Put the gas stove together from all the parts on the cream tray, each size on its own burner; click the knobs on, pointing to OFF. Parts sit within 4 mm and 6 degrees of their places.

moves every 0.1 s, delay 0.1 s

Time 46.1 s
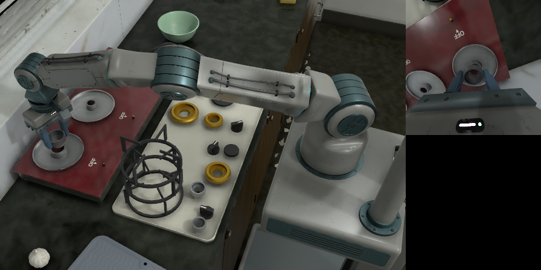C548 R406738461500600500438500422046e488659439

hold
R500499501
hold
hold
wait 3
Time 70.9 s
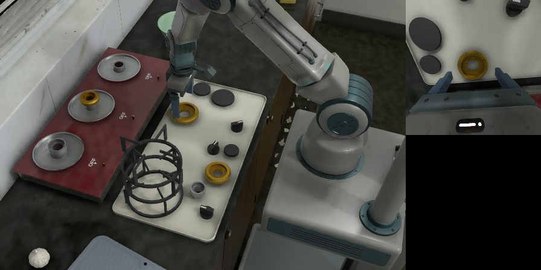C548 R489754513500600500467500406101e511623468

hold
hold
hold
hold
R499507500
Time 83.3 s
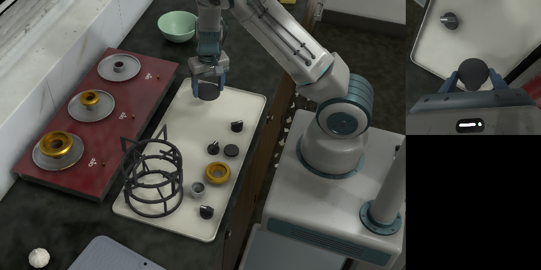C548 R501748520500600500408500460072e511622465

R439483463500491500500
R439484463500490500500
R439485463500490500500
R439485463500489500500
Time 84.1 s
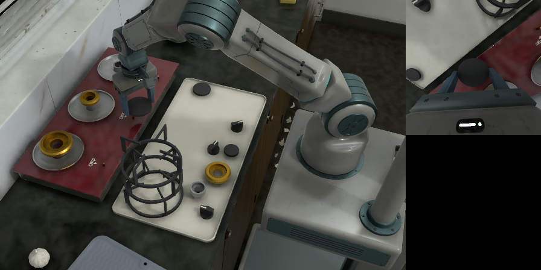C548 R452735490500600500423500436072e503627439

R439485464500489500500
R439485463500490500500
R439489463500491501500
R440493464500493501500
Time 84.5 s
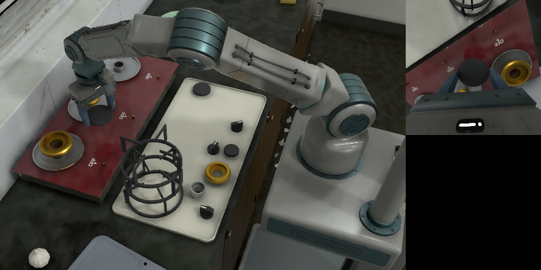C548 R427730475501600500433501425072e497637435

R444501467500495501500
R452508472500497501500
R467514480
R481515489
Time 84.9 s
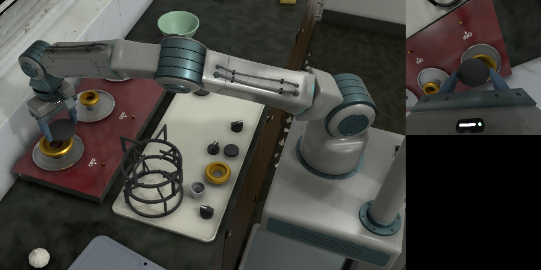C548 R408732463501600501437501422072e490654438

R492510496
hold
hold
hold
hold
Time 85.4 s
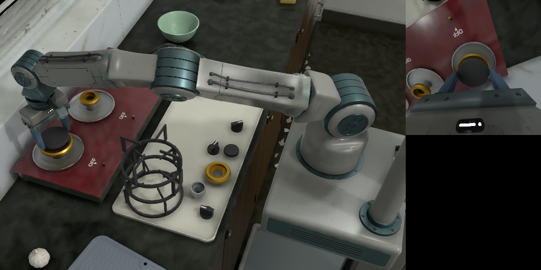C548 R406735462500600500437500422072e489658439

hold
R500501500
R500503501
R500505501
R500505500
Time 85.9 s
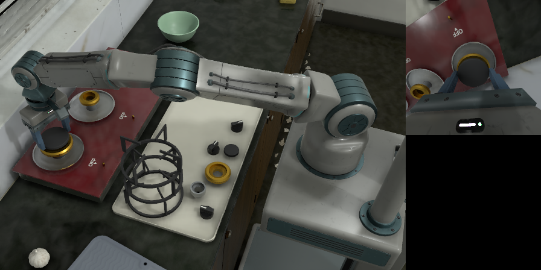C548 R406736462500600500437500422072e489658439

R500505500
R500505500
hold
R500501500
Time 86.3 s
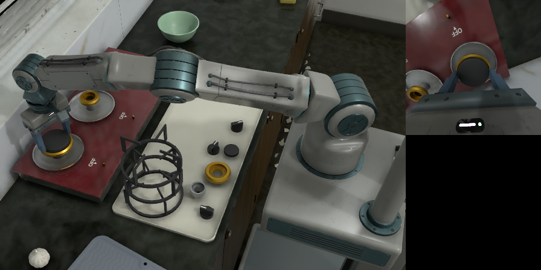C548 R406738462500600500437500422072e488659439

hold
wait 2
R500500500500500500513
hold
hold
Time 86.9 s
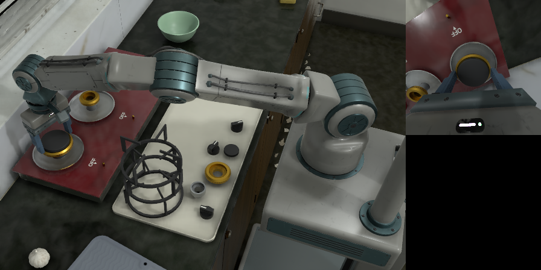C548 R406738462500600500437500422085e488660439

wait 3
R503492499
R508483498e505483491
R520473493500499500500e512466479
R533469488500498500482
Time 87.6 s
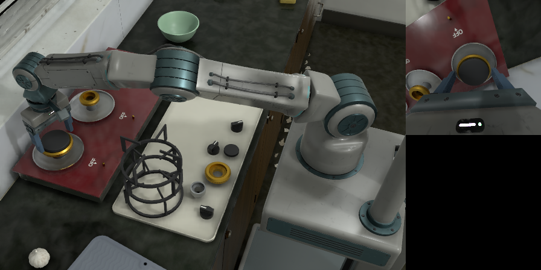C548 R408734462500600500437500422085e491653435

R544463483500496500500
R550460482500495499467
R549461482500495499500
R547466483500495499478
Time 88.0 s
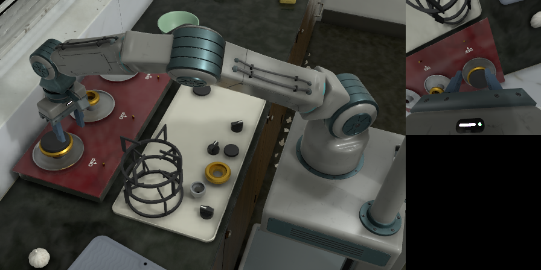C548 R425719455500600500441500419050e505629424

R549474482500494499500
R554481480500493499491e545459485
R560484478500492500500e550460487
R563486477500492500500
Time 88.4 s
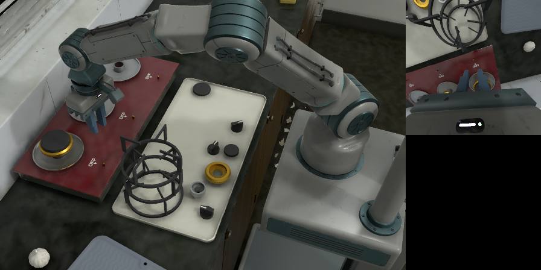C548 R446710448500600500449500414019e523611418

R565490476500492499500
R564495477500493499500
R558503479500494499500
R549509482
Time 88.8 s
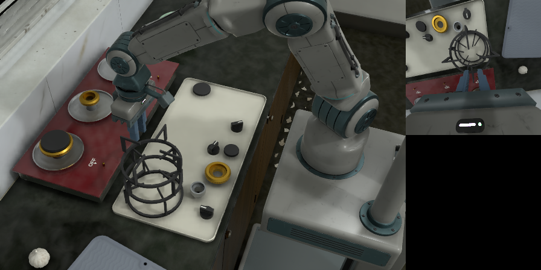C548 R471706438499600500458500409019e545598420

R534513488
R519514493
R508510497
R502504499500499500500
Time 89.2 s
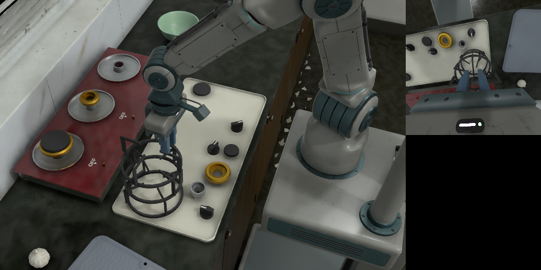C548 R484711434500600500460500409019e550596421

hold
R500499500500500500500
hold
hold
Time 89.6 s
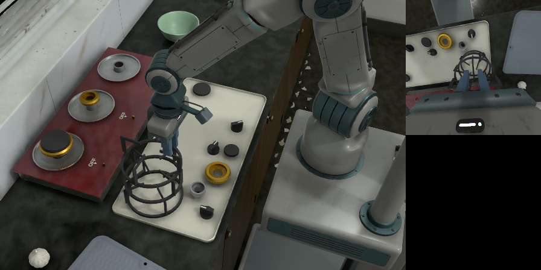C548 R484712434500600500460500408019e550596421

R500510500
R499518501e487508490
R499520501
R499515500
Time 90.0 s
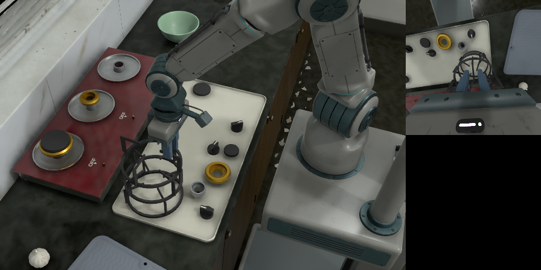C548 R484716434500600500460500408019e546598419

R501508500
hold
hold
R500499500500501500480
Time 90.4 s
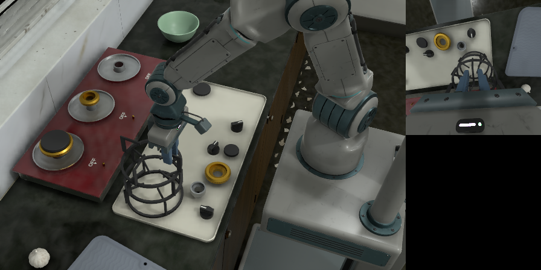C548 R484719434500600500460500408019e545599418

hold
R500500500500500500500
hold
hold
hold
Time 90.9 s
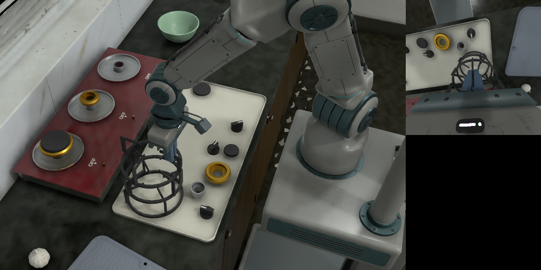C548 R484719434500600500459500409003e545599418

R500489500
R499479501
R494474503
R488476507500499500500
R473481514500495500500
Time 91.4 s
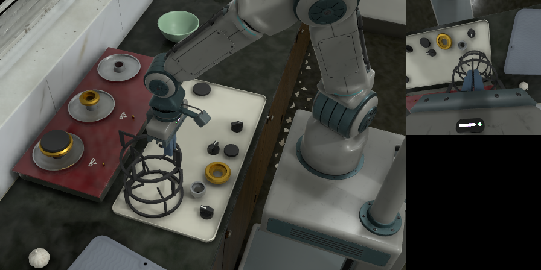C548 R483712434500600500460500409003e548597421

R460485521500489501500
R451493526500482501500
R447499528501478501500
R446504529501475500500e453525506
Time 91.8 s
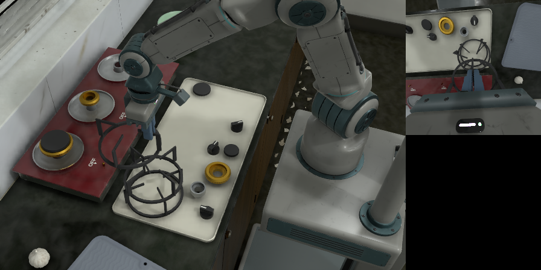C548 R467707443501600500477500403003e535602422

R446506528500474501500e454527510
R447508528500473501500
R447508528500473501500
R446508529501475501500
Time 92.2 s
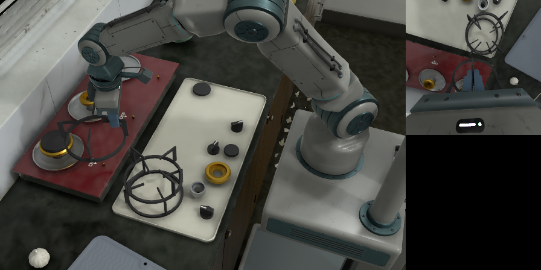C548 R445710454501600500514500401003e517614428

R447508528500478501500
R451509525500483501500
R457511522500488501500
R470516515
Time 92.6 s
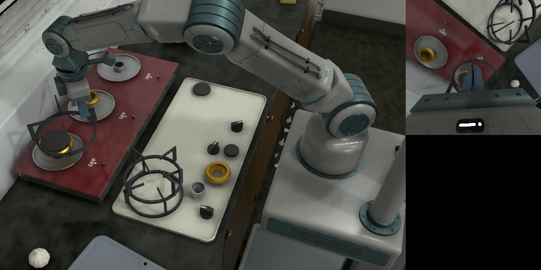C548 R424714465501600500541499409003e502630439

R483521509
R493529503e490518500
R498535501500500501500e491516497
R500533499
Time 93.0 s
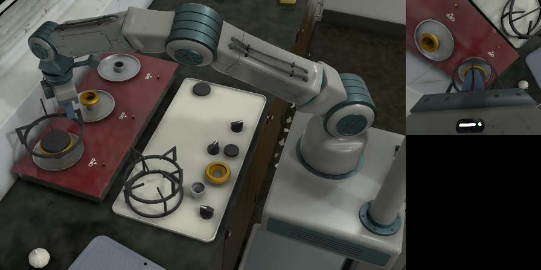C548 R418724468501600500544500410003e496639441

R500523500
R500511499
R501504500
hold
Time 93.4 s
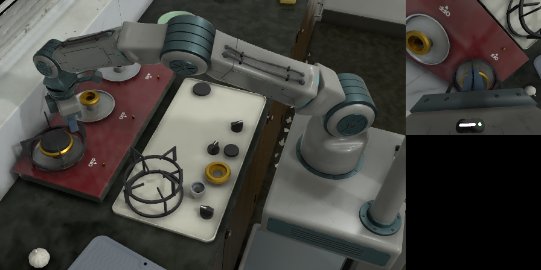C548 R418733468501600500544500410003e495642441

hold
hold
R500500500500500501500
R500502500
R500504500
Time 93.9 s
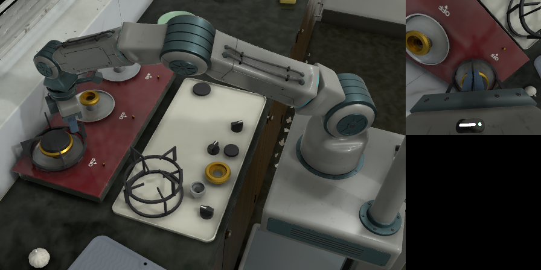C548 R418733468500600500544500410003e495641441

R500505500
R500505500
R500505500
R500505500
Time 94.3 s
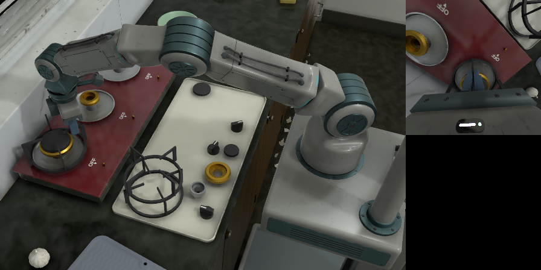C548 R418735468500600500544500410003e494643441

R500505500
R500503500
hold
hold
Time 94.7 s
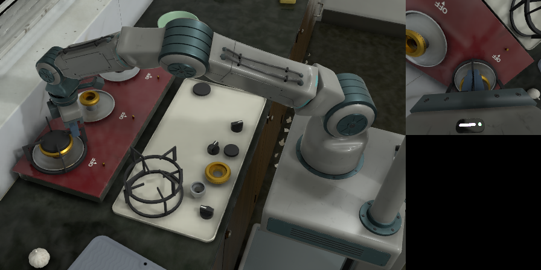C548 R418737468500600500544500410003e494643441

R500500500500500500512
hold
hold
hold
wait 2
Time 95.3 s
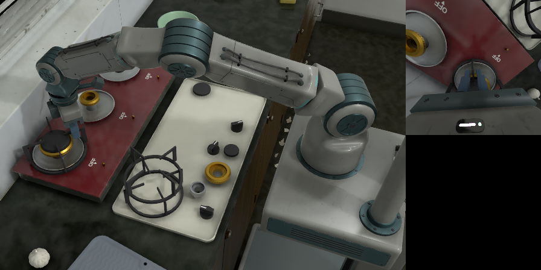C548 R418737468500600500544500410015e494643441

R501490500
R502480501
R508474501
R518478502500501500503
R536483504500503499500
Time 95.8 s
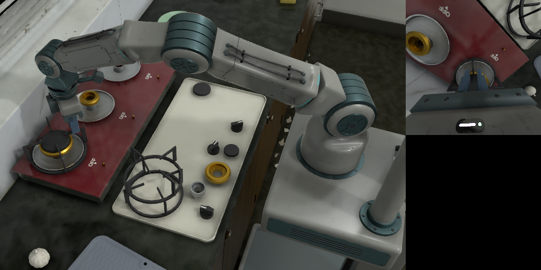C548 R420730468500600500544500410015e498636440

R551488507501506498510
R562496510501509497500e528462490
R565505512501511497513e526469492
R565514512501513496500e522476495
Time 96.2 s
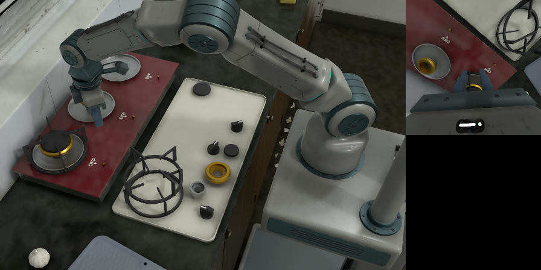C548 R441726471502600501535500406041e508621437

R565519512501514496512e517482498
R565522512501514496500e513486500
R564523511500514495504e510490503
R564523510500515495500e508492505
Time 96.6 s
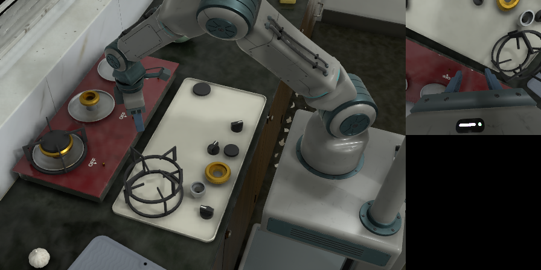C548 R467734476507600502517500401058e514615437

R564522509500515495500e506494507
R565522506500514496500e505494509
R565522503500513496500
R564522500500511496500
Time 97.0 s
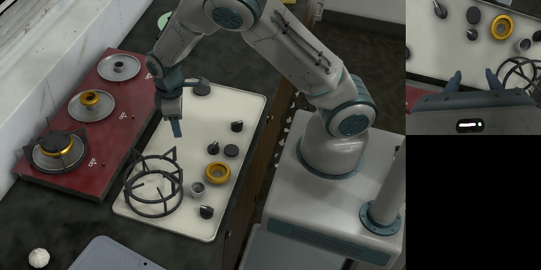C548 R493743479513599499497500400057e517613441

R563522497500510497500
R556521494500507498500
R547518492500504498500
R532516493
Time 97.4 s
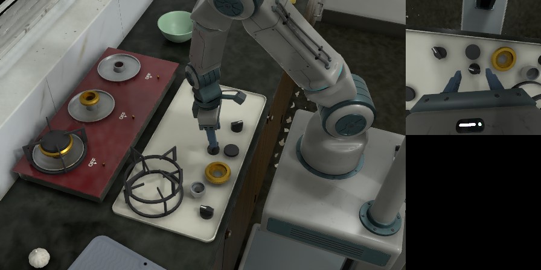C548 R517752478516599498484500401057e518612450

R519514495
R508509498
R502504500
hold
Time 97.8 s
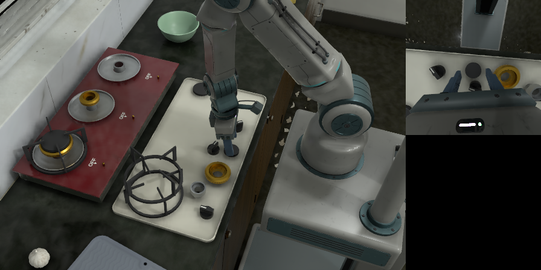C548 R524756476518598498484501401057e516614455

hold
hold
R500507501
R500513501
R500515501
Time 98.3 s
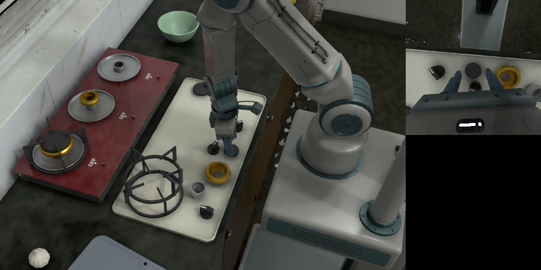C548 R524758476518598498484501401057e515616457

R499511500
R500506500
hold
hold
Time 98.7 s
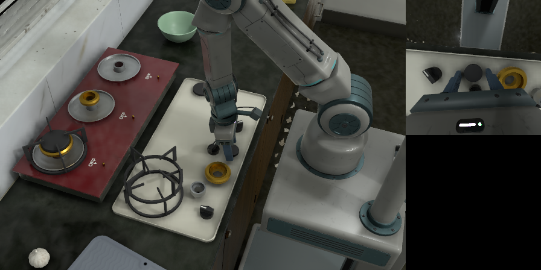C548 R524762476518598498484501401057e513618460

hold
R500500500500501501460
R500500500500501501460
R500500500500500500460
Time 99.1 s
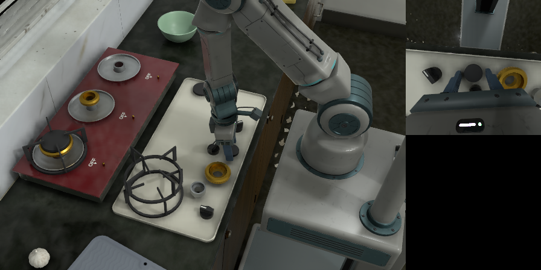C548 R524762476517599498483500401042e514618461

R500500499499499500490
R499500499500500500490
R500500501500500500490
hold
